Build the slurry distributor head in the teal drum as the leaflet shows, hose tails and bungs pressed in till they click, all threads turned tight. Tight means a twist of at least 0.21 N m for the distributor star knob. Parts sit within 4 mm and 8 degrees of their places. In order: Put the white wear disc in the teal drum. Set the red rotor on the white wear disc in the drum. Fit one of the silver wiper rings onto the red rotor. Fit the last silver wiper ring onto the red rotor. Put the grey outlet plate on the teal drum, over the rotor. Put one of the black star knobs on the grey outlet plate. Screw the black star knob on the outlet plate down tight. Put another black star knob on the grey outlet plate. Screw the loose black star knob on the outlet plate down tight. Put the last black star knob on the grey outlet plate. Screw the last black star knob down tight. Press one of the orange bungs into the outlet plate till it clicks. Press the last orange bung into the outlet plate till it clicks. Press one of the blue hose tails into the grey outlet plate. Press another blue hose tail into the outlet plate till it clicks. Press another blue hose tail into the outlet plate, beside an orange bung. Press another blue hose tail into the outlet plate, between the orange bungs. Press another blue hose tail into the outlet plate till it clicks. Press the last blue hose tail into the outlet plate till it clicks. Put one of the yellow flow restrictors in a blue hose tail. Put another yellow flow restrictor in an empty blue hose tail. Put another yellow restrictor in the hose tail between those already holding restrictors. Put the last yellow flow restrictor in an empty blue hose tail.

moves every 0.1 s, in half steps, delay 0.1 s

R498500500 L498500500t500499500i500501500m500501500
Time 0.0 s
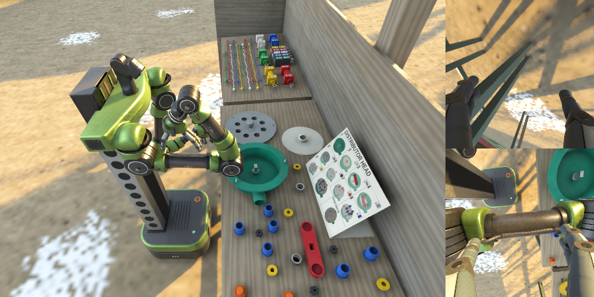C546 R450670419500600500600500499126t500425646i512574647m488574647e499694418 L459818581534588534406533508126t500575645i512426647m488426647e383773516

L495500505496500499500t500491500i500509500m500509500
L488504510492500500500t500488500i500512500m500512500
L482506517488500499500t500489500i500511500m500511500
L480508518485500501500t500489500i500511500m500511500
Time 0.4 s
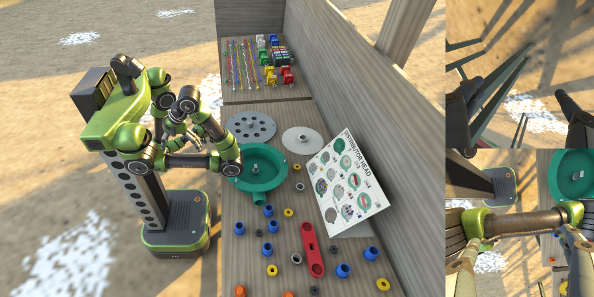C546 R450670419499600500600501499126t500425646i512574647m488574647e499694418 L457819583534589531406534507110t500564646i512437647m488437647e385773515

L479508520484500501500t500495501i500504501m500504501
L479508522484500501500t500479501i500516501m500516501
L484506517486500499500t500498500i500500499m500500499
Lt500484500i500513500m500513500
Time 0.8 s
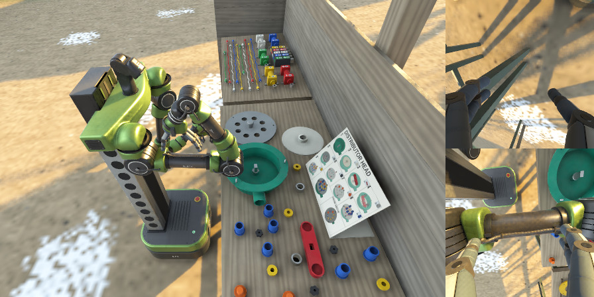C546 R450670419499600500600501499126t500425646i512574647m488574647e499694418 L454820586534591523406534504084t500550647i512449648m488449648e389774514

L495500505t500507499i500496499m500496499
Lt500505499
hold
hold
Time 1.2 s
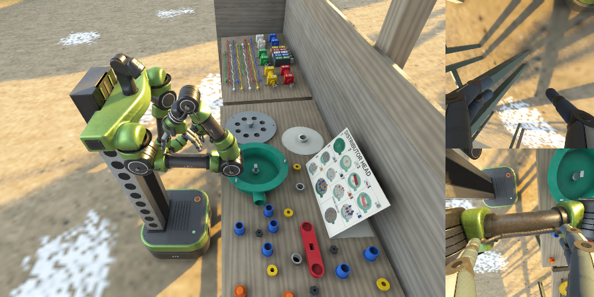C546 R450670419499600500600501499126t500425646i512574647m488574647e499694418 L454820586534592521406534503090t500554646i512447647m488447647e390774514

R498498500 L498498500
R498494500 L498494500
R496486499e500488500 L498486500e500488500
R496476499e500478500 L498476500e500476500
R496466499e500468500 L498466500e500464500
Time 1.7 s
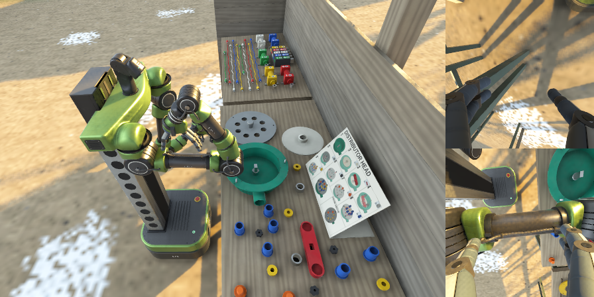C546 R450669419499600500600501499126t500425646i512574647m488574647e499693418 L454820586534592521406534503093t500556646i512445647m488445647e390773514

R498456502e500458500 L498458500e500456500
R498446502e500448500 L498448500e500450502
R498438500e500438500 L500436500e502446502
R498434500e500436500 L500434500e502444502
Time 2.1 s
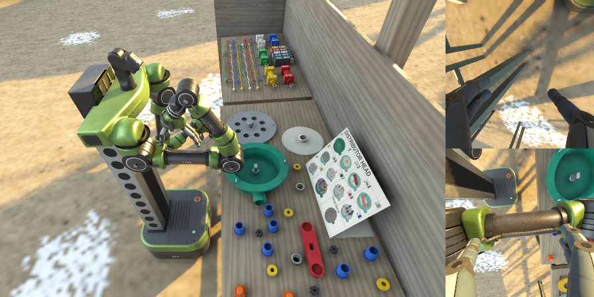C546 R450663419499600500600501499126t500425646i512574647m488574647e499686418 L454813586534592521406534503093t500556646i512445647m488445647e390767514

R498436500e500438500 L500434500e502444502
R498440500e500442500 L498440500e500444502
R496442499e500444500 L498442500e500444502
R496444499e500444500 L498444500e500444500
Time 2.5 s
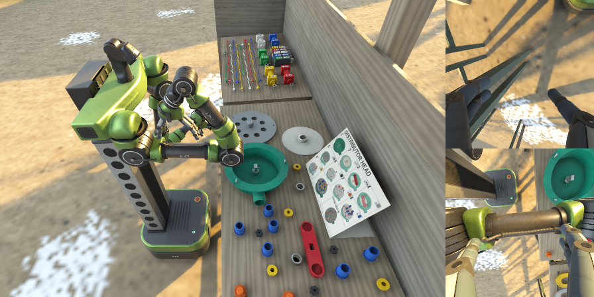C546 R450652419499600500600501499126t500425646i512574647m488574647e499676418 L454803586534592521406534503093t500556646i512445647m488445647e390758514

R496442499e500444500 L498442500e500444502
R498444500e500446500 L498444500e500444502
R498444500e500446500 L500442500e500444502
R498446500e500448500 L500444500e500444502
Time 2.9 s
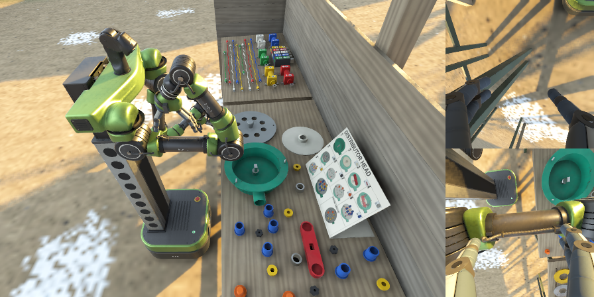C546 R450642419499600500600501499126t500425646i512574647m488574647e499665418 L454792586534592521406534503093t500556646i512445647m488445647e390747514

R498442500e500444500 L500442500e500444502
R498444500e500446500 L498444500e500444500
R496444501e500446500 L498446500e500444500
R496444501e500446500 L498444502e500444500
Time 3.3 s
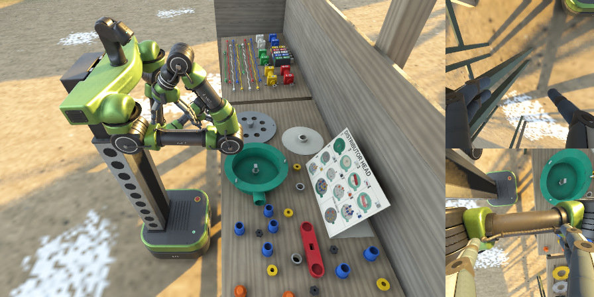C546 R450633419499600500600501499126t500425646i512574647m488574647e499656418 L454783586534592521406534503093t500556646i512445647m488445647e390737514

R496444499e500446500 L498444502e500444500
R498442500e500444500 L498442500e500444502
R498444500e500446500 L498444500e500444502
R498444500e500446500 L498444500e500444502
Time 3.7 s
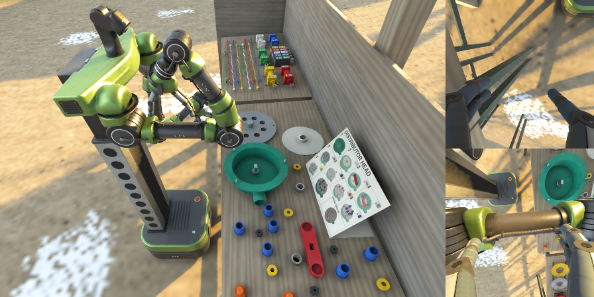C546 R450624419499600500600501499126t500425646i512574647m488574647e499646418 L454774586534592521406534503093t500556646i512445647m488445647e390728514

R498444500e500446500 L498444500e500444502
R496444499e500446500 L498442500e500444502
R496444499e500446500 L498444500e500444502
R496442499e500444500 L498442500e500444502
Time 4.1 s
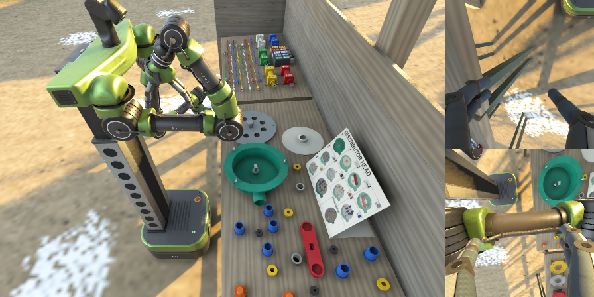C546 R450615419499600500600501499126t500425646i512574647m488574647e499637418 L454765586534592521406534503093t500556646i512445647m488445647e390719514

R498442500e500444500 L498442500e500444502
R498444500e500446500 L500444500e500444502
R498444502e500448500 L500444500e500444502
R496444501e500446500 L498444500e502444502
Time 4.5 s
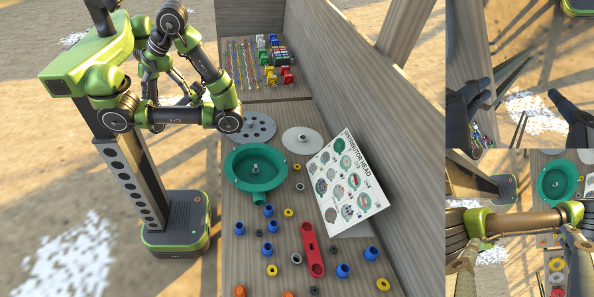C546 R450607419499600500600501499126t500425646i512574647m488574647e499631418 L454757586534592521406534503093t500556646i512445647m488445647e390712514

R496444499e500446500 L498444500e500444502
R496450499e500452500 L498448502e500444500
R498458500e498460500 L498458502e500444500
R498468500 L498468500e500458500
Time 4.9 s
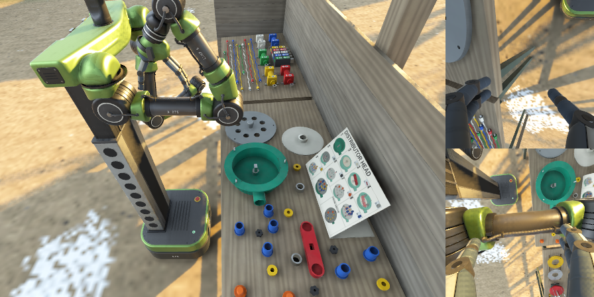C546 R450597419499600500600501499126t500425646i512574647m488574647e499620418 L454748586534592521406534503093t500556646i512445647m488445647e390701514

R498480500 L498480500e500474500
hold
L498494500
hold
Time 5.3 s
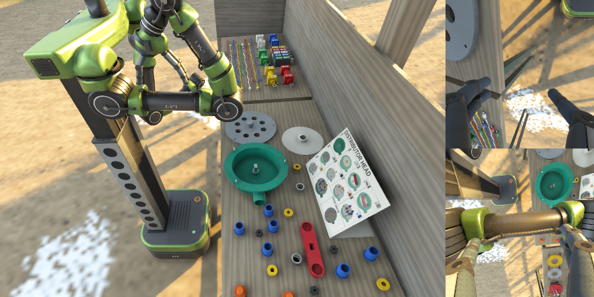C546 R450594419500600500600500499126t500425646i512574647m488574647e499618418 L454745586534592521406534503093t500556646i512445647m488445647e390698513

hold
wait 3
R496498499502500502500
R496500499501500504500
R494504499502498509500
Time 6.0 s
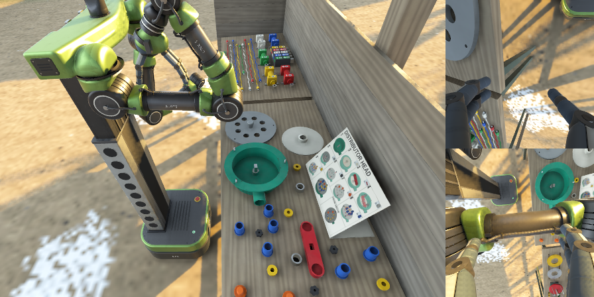C546 R450594419499600500600501499126t500425646i512574647m488574647e499618418 L454744586534592521406534503093t500556646i512445647m488445647e390698513

R494506499503498513500
R492508498504498517500
R492510498507498522500
R490512498509498524500
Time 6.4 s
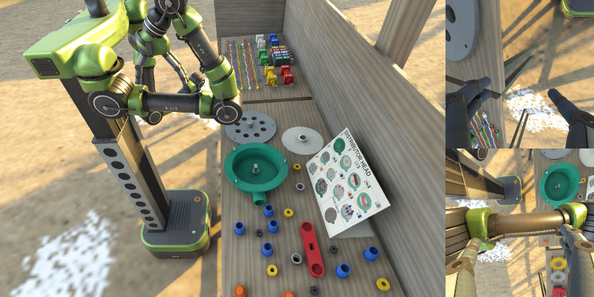C546 R449595419491600502600509500126t500425646i512574647m488574647e498623416 L454744586534592521406534503093t500556646i512445647m488445647e390698513

R490512498510498529500
R490514498512498531500
R488514499515498536500
R488514499518498541500
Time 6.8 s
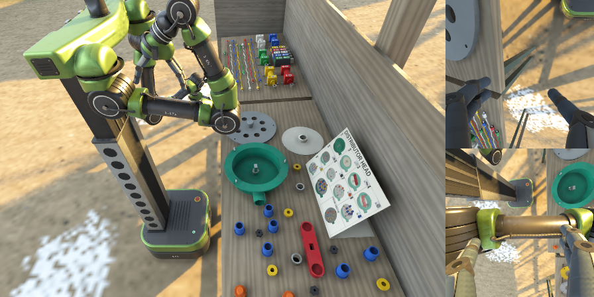C546 R448597419477597507597522502126t500425646i512574647m488574647e496630414 L454744586534592521406534503093t500556646i512445647m488445647e390698513

R485512501521498543500
R485510503523498546500
R485506505528498549500
R484502507532498552500
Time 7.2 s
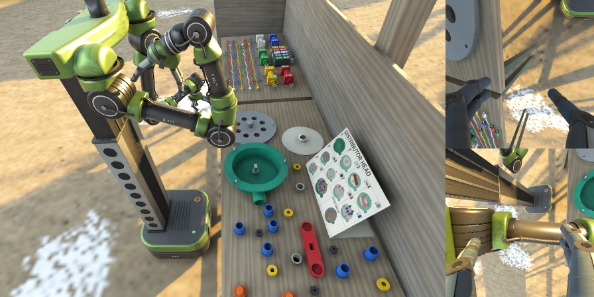C546 R445599420452586518588547507126t500425646i512574647m488574647e490647410 L454744586534592521406534503093t500556646i512445647m488445647e390698513

R485498511537498555500
R485492513541500558500
R488486518546500561500
R491480521552504564500
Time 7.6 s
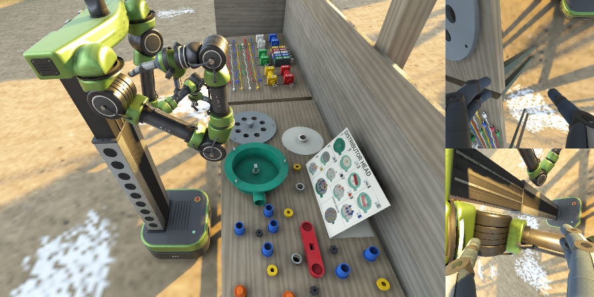C546 R443598422429562533569569520126t500425646i512574647m488574647e480662409 L454744586534592521406534503093t500556646i512445647m488445647e390698513

R499474522555506569500
R509468524556512572500
R522464523558516574500
R536464522557522576500
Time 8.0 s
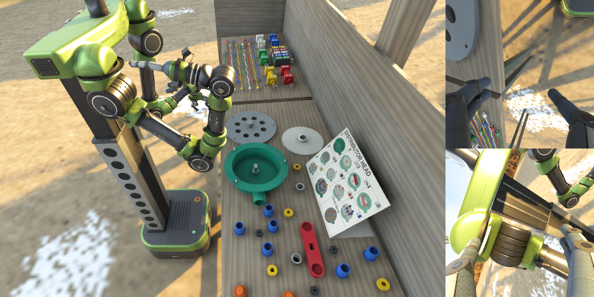C546 R443593426415518549541581541126t500425646i512574647m488574647e465679411 L454744586534592521406534503093t500556646i512445647m488445647e390698513

R551466519557528578500
R568474517552534581500
R583486514549538584500
R596502511543544587500
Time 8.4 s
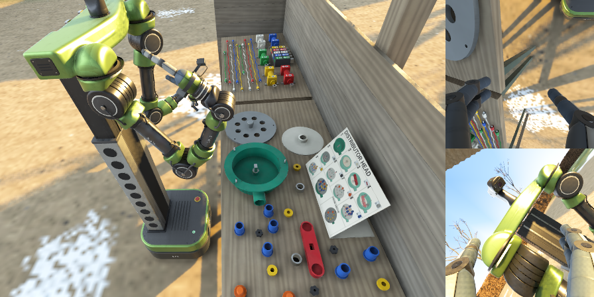C546 R450587429424472558516578560126t500425646i512574647m488574647e450689413 L454744586534592521406534503093t500556646i512445647m488445647e390698514

R607520507538548588500
R618542503530552590500
R622566502523554593500
R623592500516554596500
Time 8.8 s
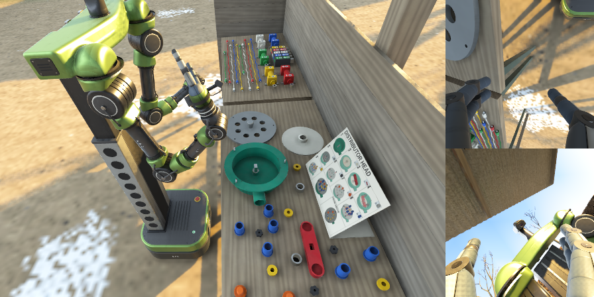C546 R471589430471426561496565576126t500425646i512574647m488574647e420700418 L454744586534592521406534503093t500556646i512445647m488445647e390698514

R617618499508554596500
R607644499500554596500
R590670499491552596500
R572692499483548599500
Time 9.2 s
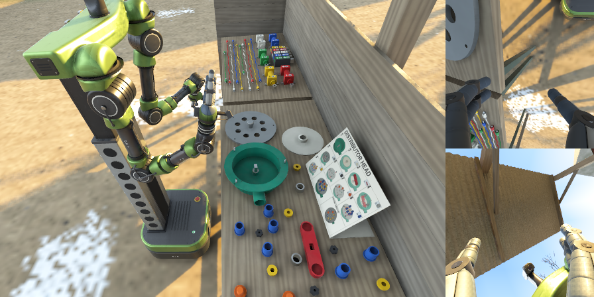C546 R492608430532425558487557581126t500425646i512574647m488574647e393700422 L454744586534592521406534503093t500556646i512445647m488445647e390698514

R551712501476544601500
R528734502467540605500
R505758503459532612500
R487766503453524615500
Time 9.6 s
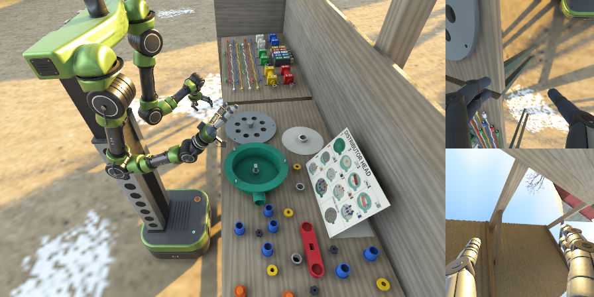C546 R502639430574458552477557579126t500425646i512574647m488574647e374695423 L454744586534592521406534503093t500556646i512445647m488445647e390698514

R478750499452516608500
R473720492456510599500
R475684482462508590500
R477656475468508581500
